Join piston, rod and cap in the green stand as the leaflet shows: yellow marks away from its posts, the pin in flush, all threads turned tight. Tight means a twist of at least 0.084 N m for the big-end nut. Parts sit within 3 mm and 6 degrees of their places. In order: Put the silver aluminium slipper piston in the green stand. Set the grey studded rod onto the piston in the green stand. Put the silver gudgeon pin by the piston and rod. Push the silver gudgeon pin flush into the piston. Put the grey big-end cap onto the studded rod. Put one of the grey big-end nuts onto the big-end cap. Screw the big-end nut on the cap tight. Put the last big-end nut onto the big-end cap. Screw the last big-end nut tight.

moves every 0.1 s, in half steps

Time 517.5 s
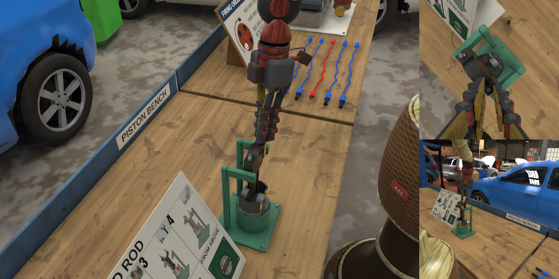C540 R522631413491598483466513593012e613499428

R504496497488608479500
R504498497487608480500
R504498497487608480500
R502498496490608479500
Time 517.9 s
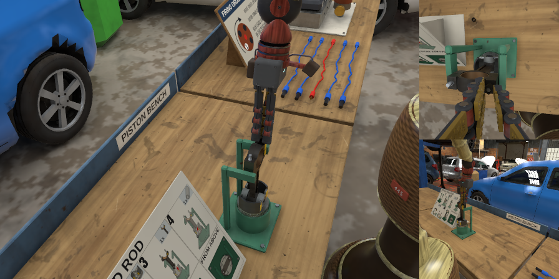C540 R522631413492598482546520587012e612498428

R499498497490608479500
R499498497489608481500
R501498498489608481500
R500498500489608481500
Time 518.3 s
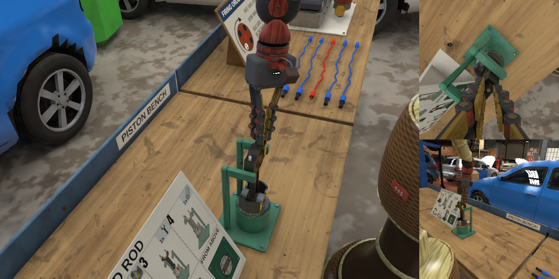C540 R522631412492598482593514534012e611498428

R498498499489608481500
R499500502490608479500
R499500502490608479500
R499498502492608480500
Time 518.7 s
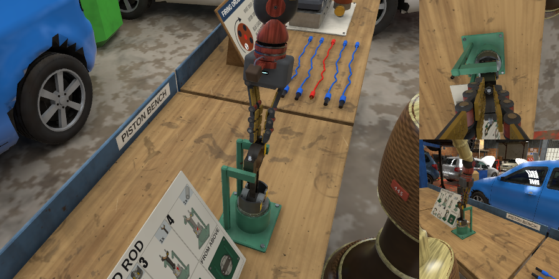C540 R521631412492598482584497446012e610498428

R501498503491606482510
R502498501490592484509
R502498501494574486500
R502498501495542491500
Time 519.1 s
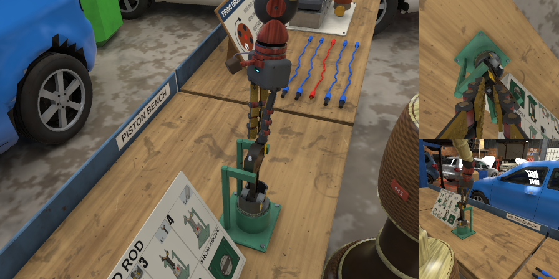C540 R521631413492598483536487408013e610498428

R502498501497514496500
hold
hold
hold
hold
